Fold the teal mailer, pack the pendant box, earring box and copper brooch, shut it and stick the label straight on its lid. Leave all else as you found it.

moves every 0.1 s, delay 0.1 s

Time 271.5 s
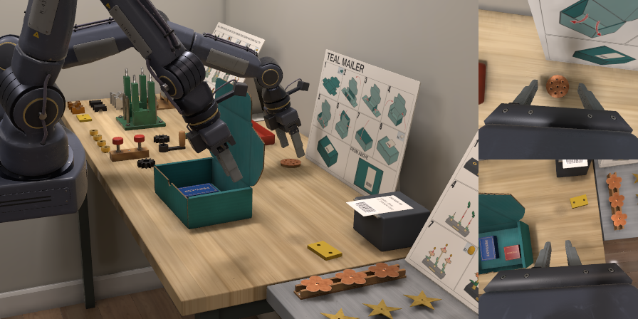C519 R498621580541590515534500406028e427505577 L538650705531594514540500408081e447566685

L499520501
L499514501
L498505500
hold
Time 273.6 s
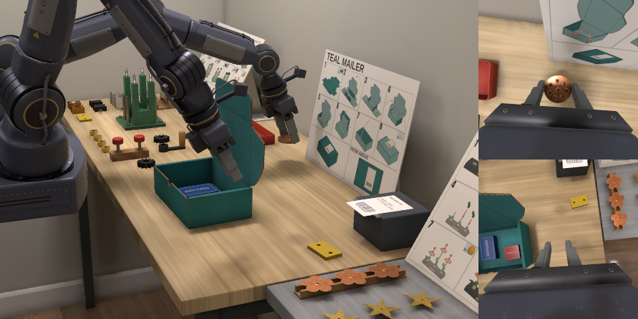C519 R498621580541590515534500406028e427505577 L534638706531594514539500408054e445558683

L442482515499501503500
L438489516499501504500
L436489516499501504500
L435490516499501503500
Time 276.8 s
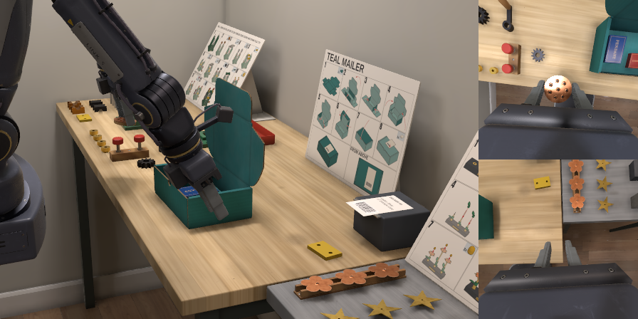C519 R492621535540590518541500409028e421505527 L432621677519598509541501409054e376505647

hold
hold
hold
hold
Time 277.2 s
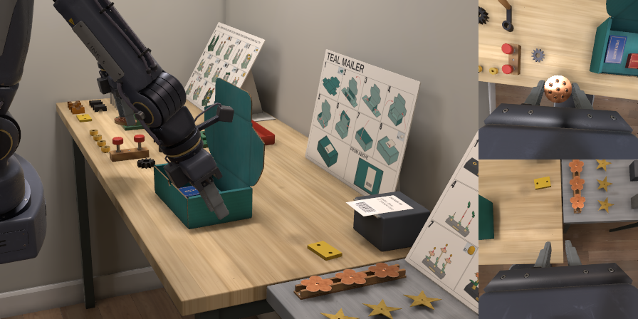C519 R492621535540590518541500409028e421505527 L432621678519598508541500409054e375505647

hold
L518503483501500499500
L538507466501500497500
L547509459502500497500
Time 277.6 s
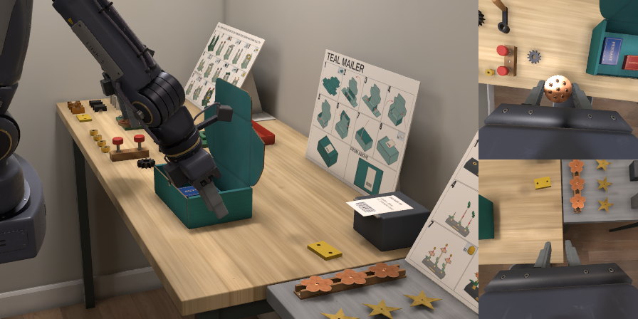C519 R491620535540590518541500409028e421505527 L437622673520598509541500409054e377505646

L545509460501500497500
L545509459501500497500
L544508460501500496500
L546508459501500496500
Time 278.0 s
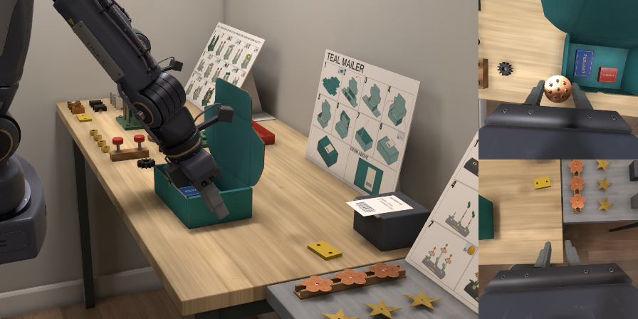C519 R492621535540590518541500409028e421505527 L457626656523597511541501409054e392510633

L545509460501500497500
L545509460501500497500
L544508460501500496500
L543508462501500496500
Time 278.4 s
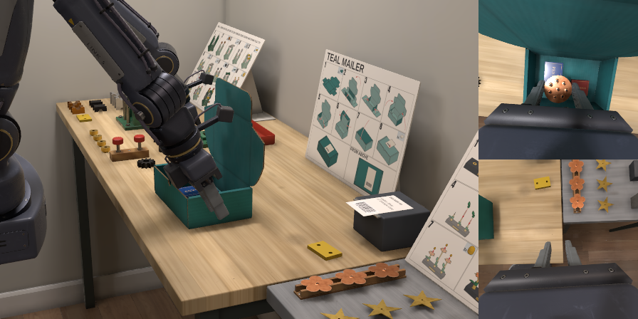C519 R492621535540590518541500409028e421505527 L477630638527595513542501409054e404520619

L542508463501501496500
L526505477
L509501492
hold
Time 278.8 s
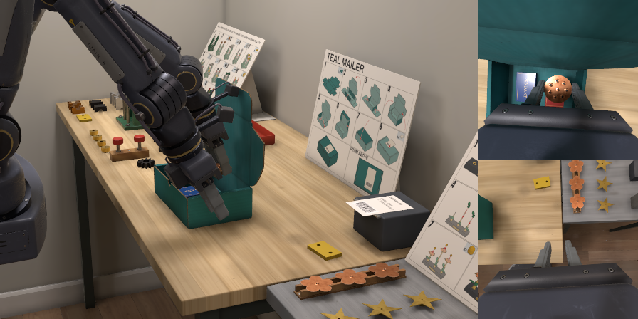C519 R492621535540590518541500409028e421505527 L492633626531594514541500409054e411530609

L498498501
hold
hold
L503518503
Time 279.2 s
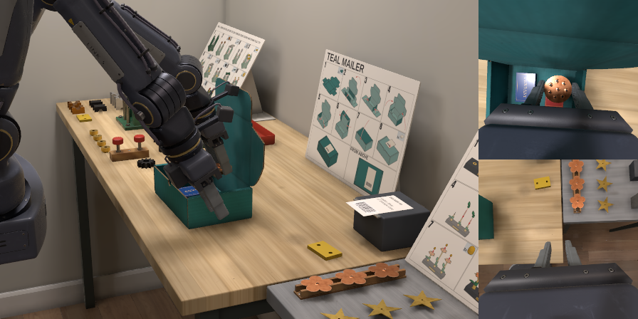C519 R492621535540590518541500409028e421505527 L492633626531594514541500409054e411530609

L506537505e520526498
L505547505
L501544502
L498533501
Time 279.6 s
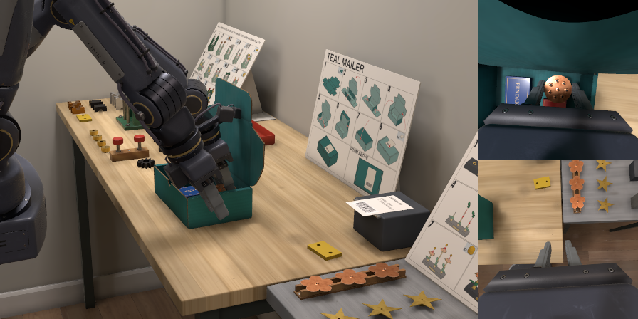C519 R492621535540590518541500409028e421505527 L494649627531594514541500409054e418539608

L498521500
L499509500
hold
hold
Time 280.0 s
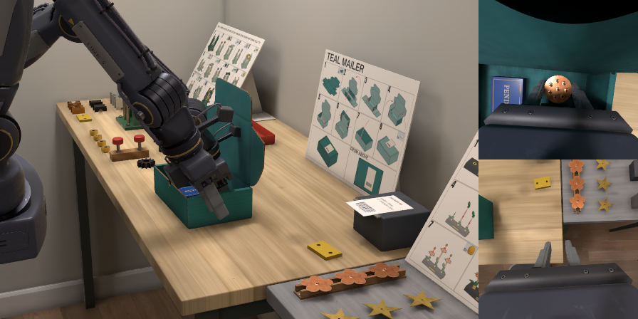C519 R492621535540590518541500409028e421505527 L494657627531594514541500409054e421545608

R509493524501484499503 L499499500500500500512
R519488548503467499500
R523486558504460499500
R522485559504460499500 L499495501
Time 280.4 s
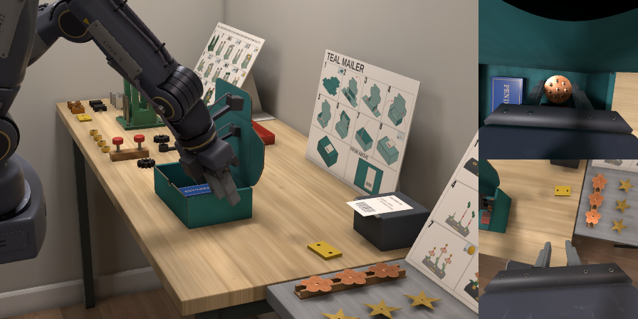C519 R497618548533589532567502425030e424506528 L494657627531594514541500409062e422545608

R521484558504460498500 L499477501
R519485555504461498500e533518520 L498457501
R519485555504461498500 L496448503
R519485556504461498500 L492450509500502500500
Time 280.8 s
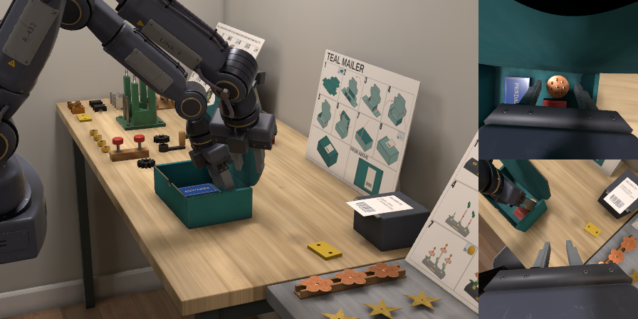C519 R507612572509586550597503476031e437513534 L493644627532594514541500409066e418539609

R519486553504461499500 L479466526500505501500
R518489550504463499500 L466482542501509502500
R511501544503472499500 L460491551501511502500
R502512534502484499500 L459494552500511502500
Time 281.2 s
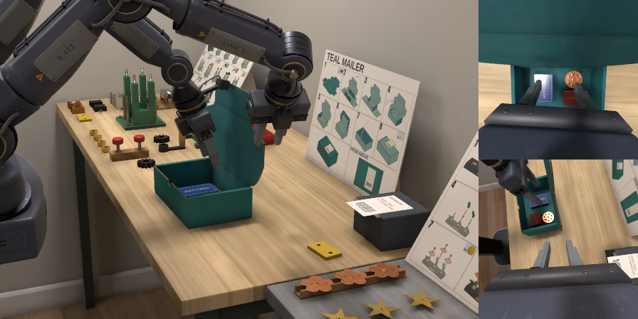C519 R515607594481583552595501532031e453527545 L484632640531594512532501405066e409525619

R498510519501493499500 L457495551500511502500
R498503507 L458494550501511501500
L461491551501515502500
L468486550501520503500
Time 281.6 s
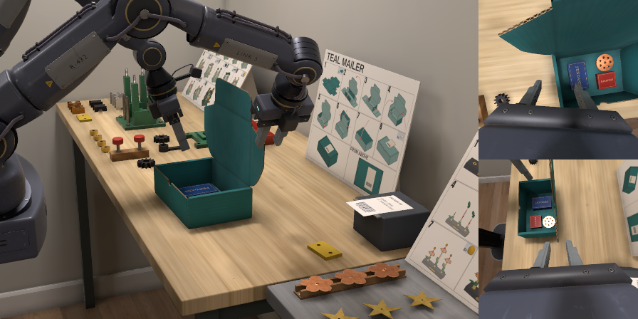C519 R515611601477583550591501541031e458534550 L466629662531595507515502401066e399516641

L485475542502530505500
L503464528502539506500e483503532
L520457514502543506500
L530456504502544506500
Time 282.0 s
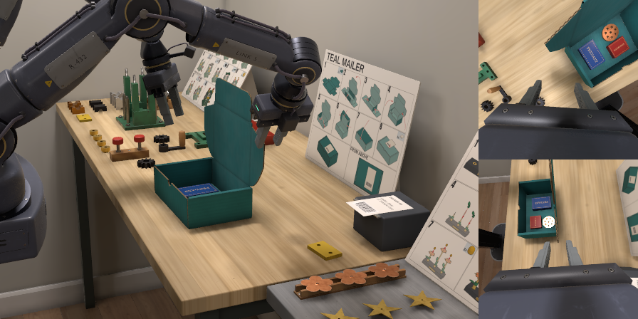C519 R515611602477583551591500541031e458534550 L462617678524597495466504406066e387514661

L534457500503543506500
R499499499 L533461499503541506500
L528478497502535505500
L520498496501526504500
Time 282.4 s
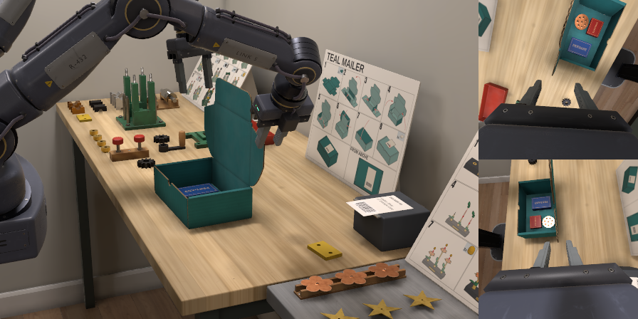C519 R515611601477583551591500541031e458534550 L477600679510599488417502444066e395521665

L511505496500514502500
hold
hold
hold
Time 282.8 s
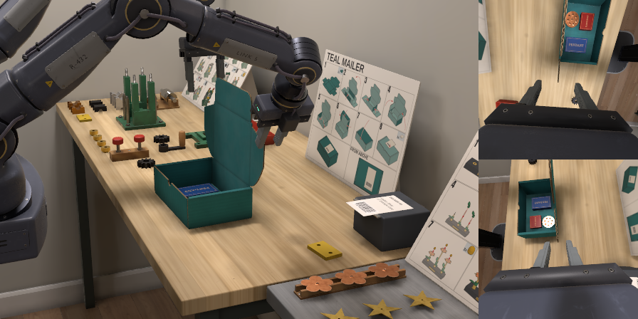C519 R515611601477583551591500541031e458534550 L481601678505599487409499459066e403528666

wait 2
R499499499 L499500499
L500500498
hold
R499499499
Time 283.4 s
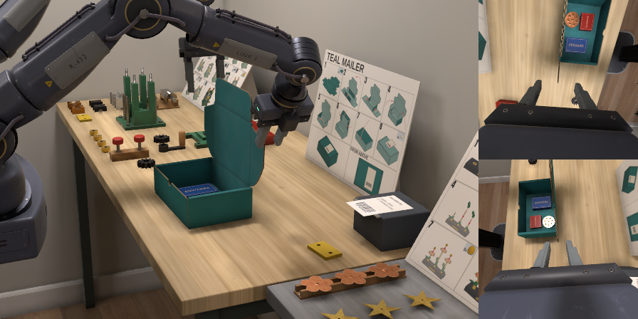C519 R515611601477583551591500541031e458534550 L481601677505599487409499459066e403528665

hold
hold
R497503502 L498504499501500499464
R495508504 L498509499
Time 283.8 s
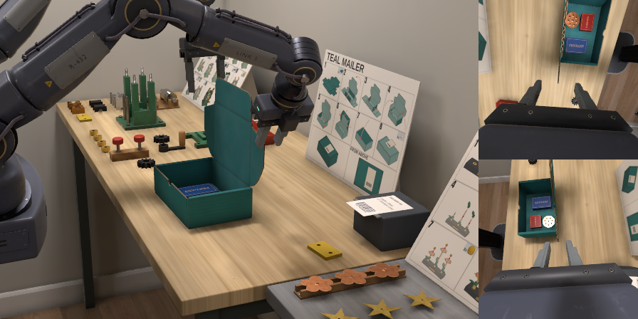C519 R515611601477583551591500541031e458534550 L481601677505599487409500459066e403528665

R493515509 L499517498
R493520512e503507510 L500524497
R493521513e503508511 L501526496
R494519512e503508509 L500523497
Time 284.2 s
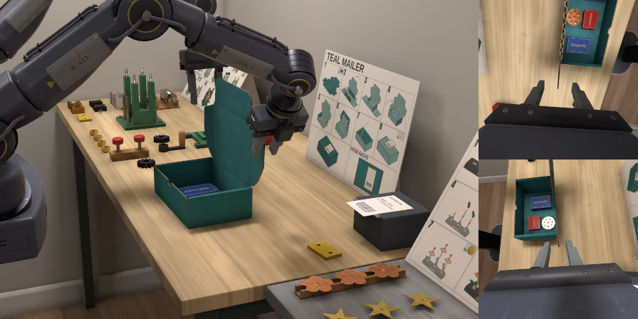C519 R513618605477583551591501541031e459535552 L481610676506599487409500459047e404529666

R495513509e502506506 L499516498
R496509506 L499510498
L499504499
hold
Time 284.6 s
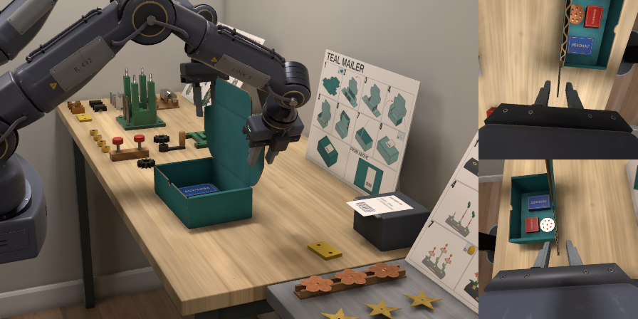C519 R511624609477583551591501541031e460538554 L482616675506599487409500459030e406531666

R499499499 L499499500
hold
R499499499500500500469 L499499499500501500470
hold
L499499500500500500500
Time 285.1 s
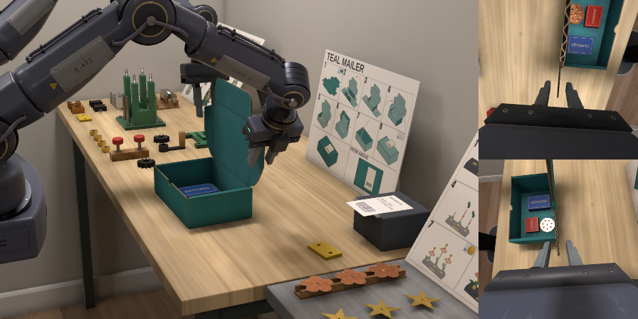C519 R511624609477583551591501541030e460538554 L482616675506599487409500460029e406532666

hold
hold
hold
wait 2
R495499499501510498500 L494500497501490499500
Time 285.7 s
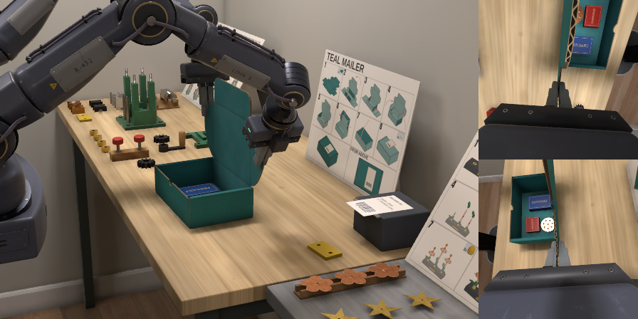C519 R511624608477583551591501541002e460538554 L482616675506599487409500459002e406532666

R490500497502521497500 L490500495501480497500
R485500497503529496500 L485500491501471496500
R484500498504534496500 L485501489501465495500
R482501500505538497500 L485502486500462495500e487477476
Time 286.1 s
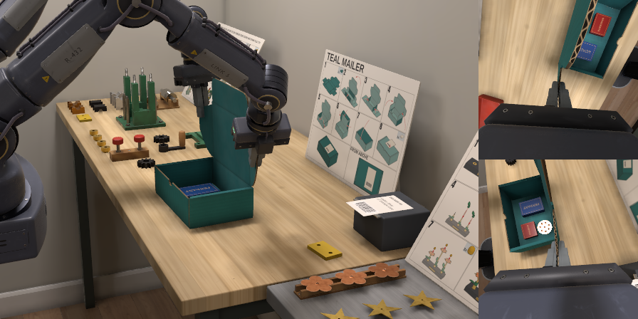C519 R508624607495582557599496515002e453528550 L478617673513599491423504437002e401525664

R482501501505538497500 L486502484499461495500
R485501502504530498500 L489502487499469496500
R490500502504521499500 L494501490499479497500
R493501503503516499500 L496501492499484498500
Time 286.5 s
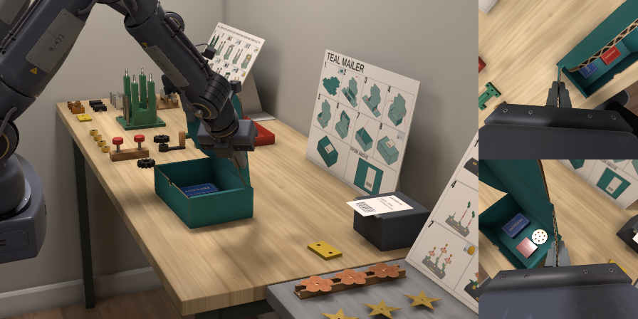C519 R501625607529578555592492463002e445519543 L473617668524597500466508406002e395516654

R493501502503515499500 L496501493499485498500
R492501502503516499500 L496501492499484498500
R491501504504523499500 L497501489498477497500
R490501507506532499500 L497502486496468496500
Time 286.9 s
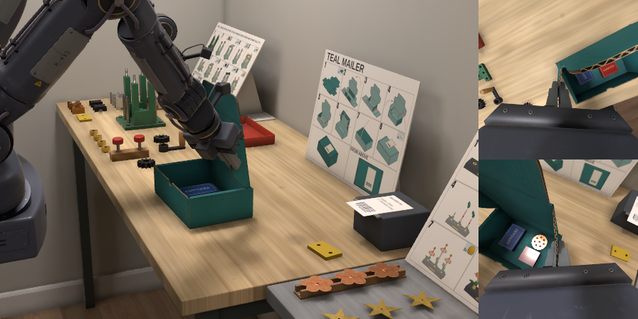C519 R499625608542576550582493443002e450524530 L471618665526596504488508401002e394514648

R491501509507533499500 L498502486496467495500
R493501508506528499500 L499501489496471496500
R493503505506519496500 L497503491498481493500
R493505501506511491500 L493506493502488489500
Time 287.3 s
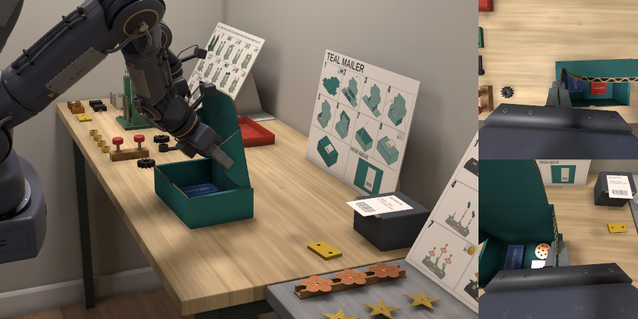C519 R495626611563571531546499411002e457531535 L471619659529595513535502406002e396513635

R492508497507504485500 L488511493506495484500
R492511495508500481500 L486514494508500481500
R492513495508499479500 L485516495510502481500
R493512496507499481500 L487516496509502482500
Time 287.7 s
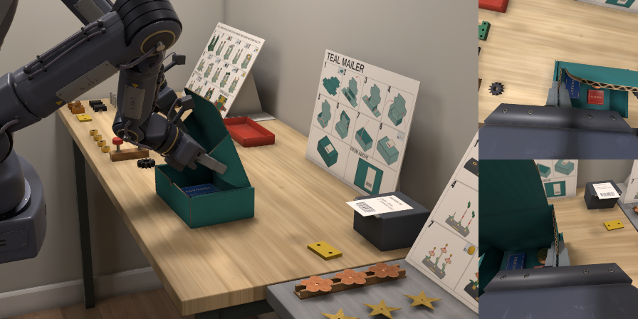C519 R492629611578552533538502407002e464541541 L467623656549584523544499410002e394512625

R494510497505499484500 L490513498507502485500
R495507498503499488500e510529512 L492509499506502490500
R498503499502499493500 L495505499503501495500
L497502499501500498500
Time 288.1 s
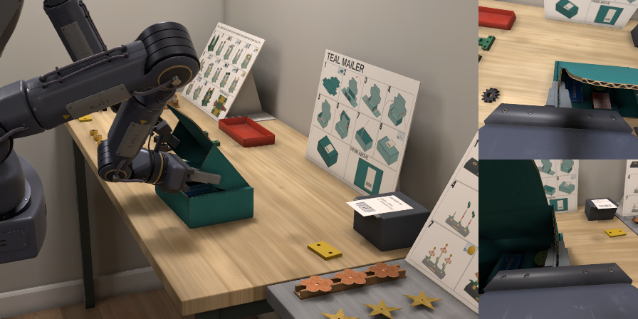C519 R489634610587530539541500409002e470556548 L463628655566568530541500409002e400518614

hold
R499500500
L499500500500500500520
hold
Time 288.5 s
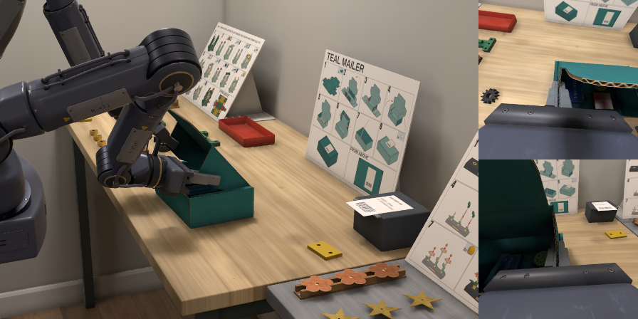C519 R489634610588528540541500409002e470558548 L463629655568567531541501409002e401519613

hold
hold
hold
hold
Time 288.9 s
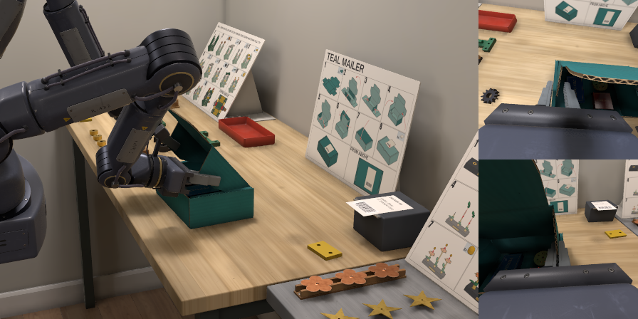C519 R489634609588528539541500409002e470558548 L463629655568567531541501409022e401519612

L498499500
L490490496500499500500
L479479491500499501500
L471471500501503506500
L467469515502508513500
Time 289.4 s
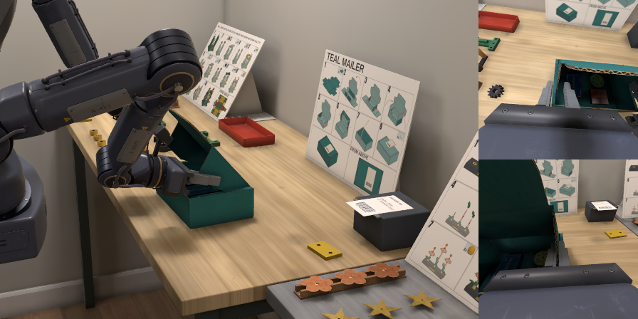C519 R489634609588528539541500409002e470558548 L457623653567568531541501409022e395515611

L473468526504516521500
L482467529505524526500
R499499500 L497464528508531528500e458490570
L511463524509536528500e485502551
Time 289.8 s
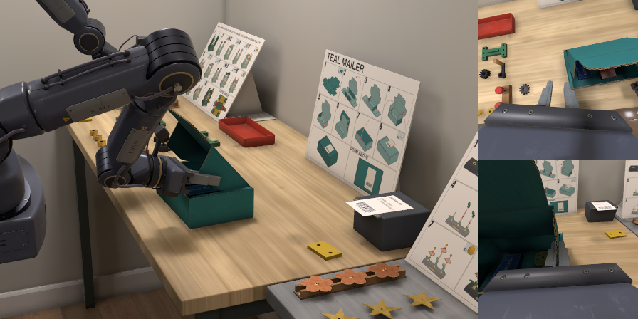C519 R489634609588528539541500409002e470558548 L448610663549585519511516402022e372502632

L522465513508539526500e513508529
L527469504506541525500e532511514
L535480490505540521500
L542492476502537516500
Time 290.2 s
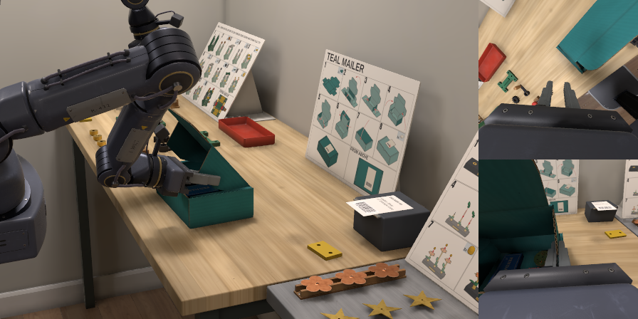C519 R489634610588528539541500409002e470558548 L458596668522597509448519417022e373504647

L544500467500534513500
L541502465499530511500
L533504462499522509500
L523507460499513507500
